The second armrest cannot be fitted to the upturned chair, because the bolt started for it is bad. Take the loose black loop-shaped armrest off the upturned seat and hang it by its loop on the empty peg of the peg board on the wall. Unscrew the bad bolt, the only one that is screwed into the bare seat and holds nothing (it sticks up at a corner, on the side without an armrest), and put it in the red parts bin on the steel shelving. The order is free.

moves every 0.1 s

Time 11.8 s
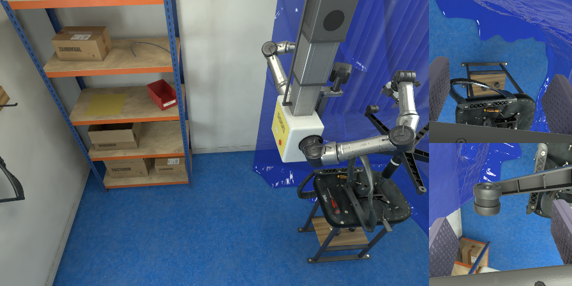C546 R740725553516594530532524408094e712717468 L678742659523594524597477498094e592713675

hold
B498500496
B491500487
B483500474
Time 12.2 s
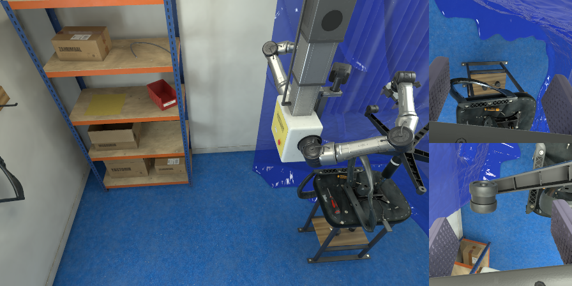C546 R739725551517594530530524408094e710717466 L679741658524594524597476497094e592713675

B474500460
B466499449
B460497440
B455495433
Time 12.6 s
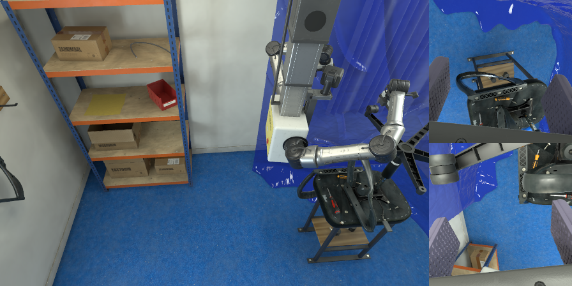C546 R723725528522594527514524404094e684717452 L682741644527594520595477480094e599713676

B452492428
B452489426
B453487426
B455485429
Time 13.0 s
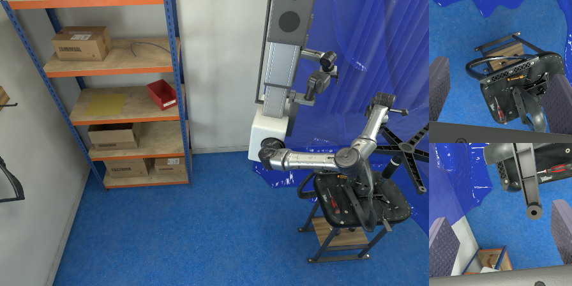C546 R699725502527594522495524403094e641717434 L681742624530594514589477462094e608713671

B460484435
B466484443
B473485452
B480488463
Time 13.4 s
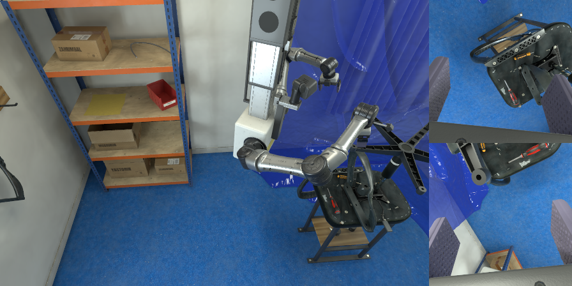C546 R671725478530594516476524406094e604717423 L678742601533594508580477445094e614713662

B487492476
B494496489
hold
hold
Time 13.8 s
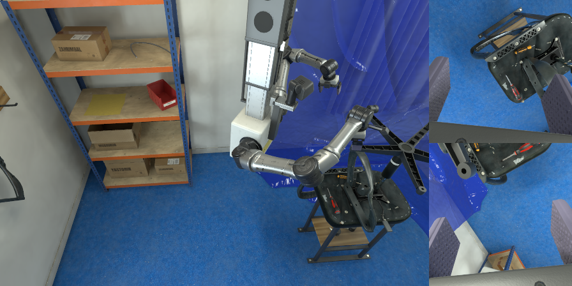C546 R667725474531594516473524407094e595717421 L677742597533594507579476443094e616713660

hold
hold
R501506499
R502513498
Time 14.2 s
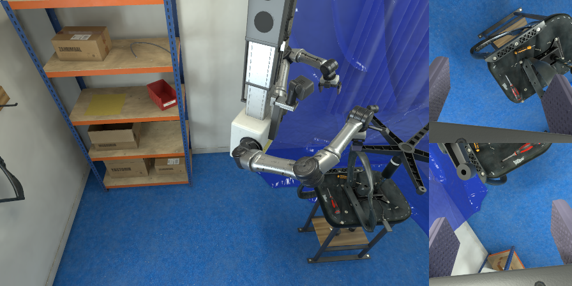C546 R667726474531594515473524407094e596717421 L677742597533594507579476443094e616713660

R504524495499500500500
R506534493498501499500
R508544491498501499500
R508549490498501499500
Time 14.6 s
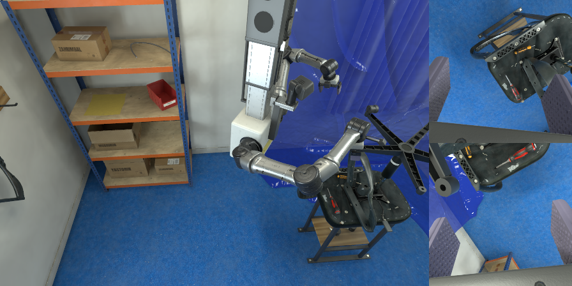C546 R670740472532594513473522406094e596725416 L677742597533594507579476443094e616713660

R509551490497501500500
R509551490497501500500
R509552490498500499500
R508552490498500499500
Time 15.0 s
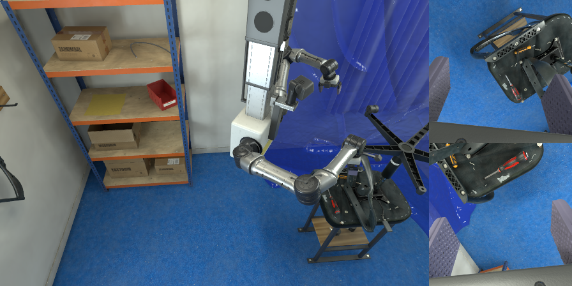C546 R674766467533594509472519406094e597736412 L677742597533594507579476443094e616713660

R509551490498501499500
R509551490498501499500
R509551490497501499500
R509552490497501500500e502521498
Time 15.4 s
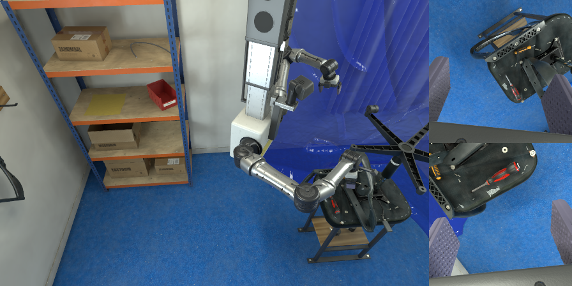C546 R678786463534594505471516406094e598748410 L677742597533594507579476443094e616713660

R509552490497501500500
R509551489498501499500
R508551490498501499500
R508551490497501499500
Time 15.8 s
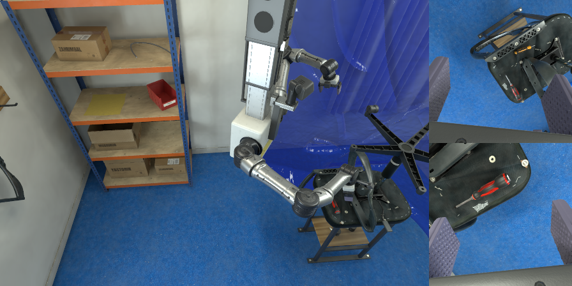C546 R682812458534594501469512406094e599759410 L677742597533594507579477443094e616713660

R509551490497501499500
R509551490498501499500
R509551490498500499500
R509551490497500499500
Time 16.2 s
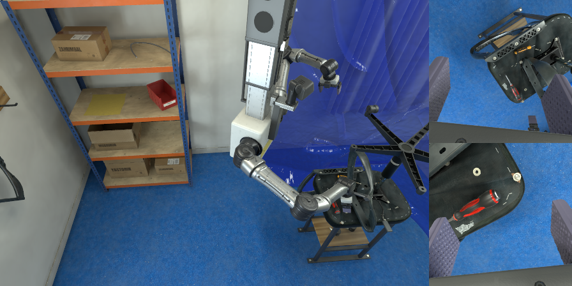C546 R686834453535593497469509405094e601771413 L677742597533594507579476443094e616713660

R509552490497501499500e506525511
R508551491498501499500e506524512
R507545491498501499500
R506538492
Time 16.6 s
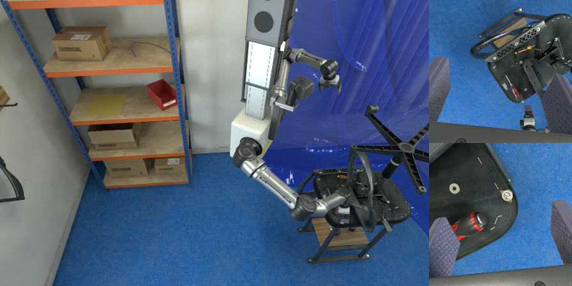C546 R689853450536593494468506405094e604783418 L677742597533594507579477443094e615713660

R505526495499501500500
R503516497
R502507498499500499500
hold
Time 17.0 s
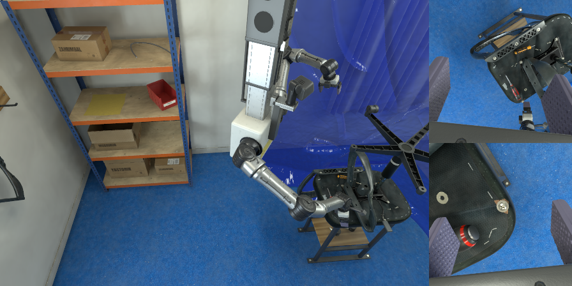C546 R691862448537593492468505406094e604788421 L677742597533594507579477443094e615713660

hold
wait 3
R501500500
hold
hold
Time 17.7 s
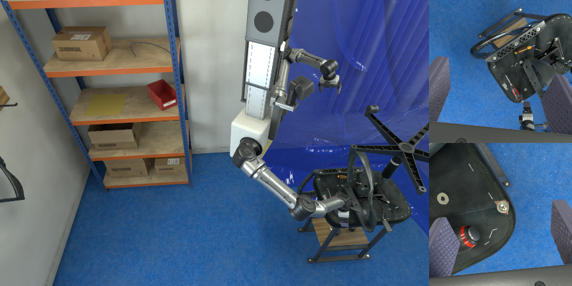C546 R691862448537593492467505406094e605788421 L677742597533594507579476443094e615713660

hold
R500502500500500503492
R500505500501500506473
R501510501502500510500
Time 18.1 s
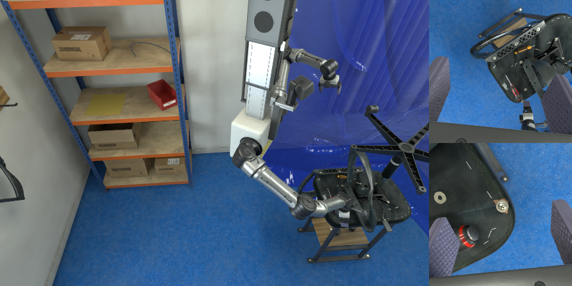C546 R691863448531595493467504406094e606788423 L677742597533594507579476443094e615713660

R502514500503500514460
R502516501504500517460
R502516501504500517460
R501516501503500514460
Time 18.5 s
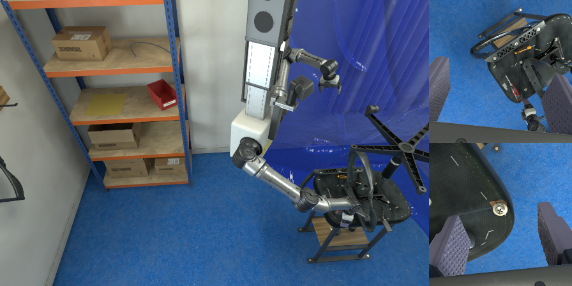C546 R692870448507600499467502406065e613792435 L677742597533594507579476443094e615713660

R500515501502500510460
R500515500501500505464
R500513500500500502500
R500510499
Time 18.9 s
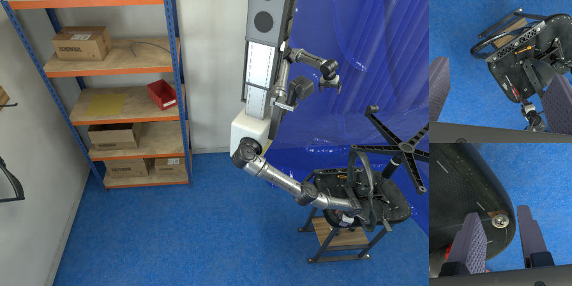C546 R692876449500600501467501406029e617797447 L677742597533594507579477443094e615713660

R500506499
hold
hold
R500500500
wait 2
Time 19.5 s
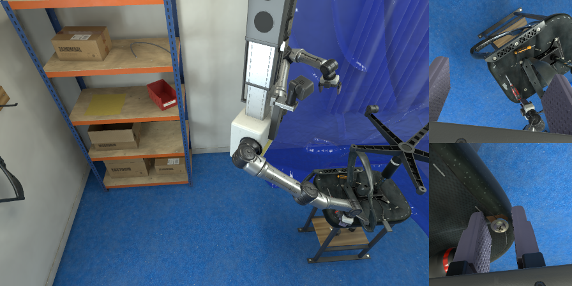C546 R692877448500600500467500406025e617798448 L677742597533594507579476443094e615713660

R501500500
R501501500500500500488
hold
hold
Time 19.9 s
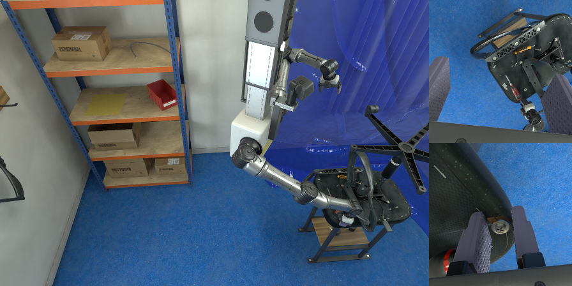C546 R692878448500600500467500406024e617798449 L677742597533594507579476443094e615713660

hold
hold
hold
R500500500500497500495
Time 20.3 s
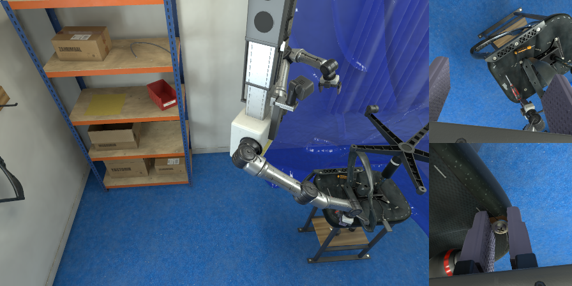C546 R692878448500600500467500406017e617798449 L677742597533594507579476443094e615713660

R500500500500480500500
R500500500499461500500
R500500499500452500500
R500500499500451500500
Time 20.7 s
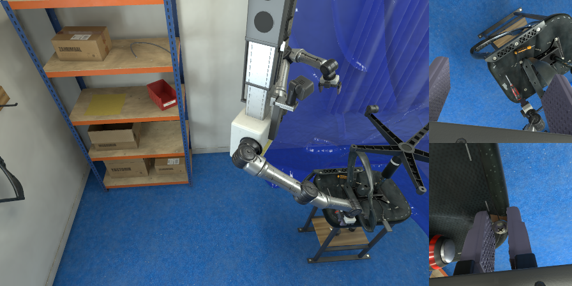C546 R692878448500600500515500401016e617798450 L677742597533594507579476443094e615713660

R500500499500451500500
R500500499500451500500
R501500499500451500500
R501500500500451500500
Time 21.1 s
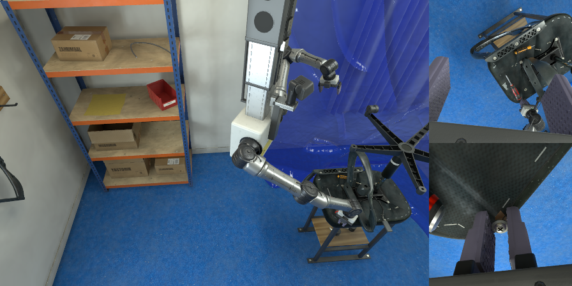C546 R692878448500600500578500437016e617798450 L677742597533594507579477443094e615713660

R501500500500451500500
R501500499500451500500
R501500500500451500500
R501499500500450500500
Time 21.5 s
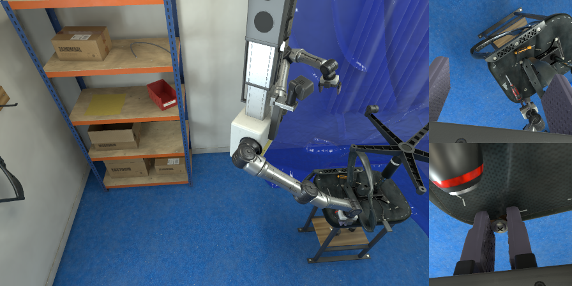C546 R692878448500600500600500497016e618798450 L677742597533594507579477443094e615713660

R500499501501450500500
R500500500501451500500
R500500500500451500500
R500500500500451500510
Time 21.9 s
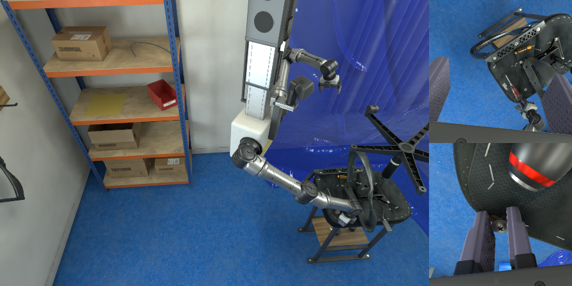C546 R692878448500600500575500566016e617798450 L677742597533594507579476443094e615713660

R500500500500451500508
R500500500500454500500
R500500500500471500500
hold
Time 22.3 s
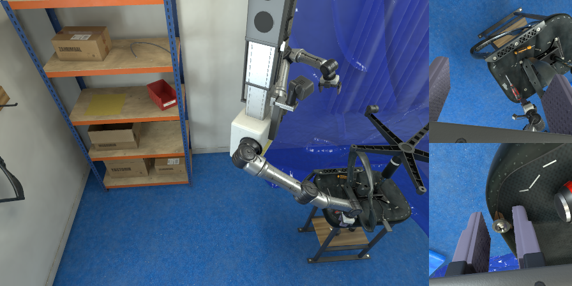C546 R692878448500600500514500599026e618798450 L677742597533594507579476443094e615713660

hold
hold
R500500500500500500500
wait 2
R500500500500523500500
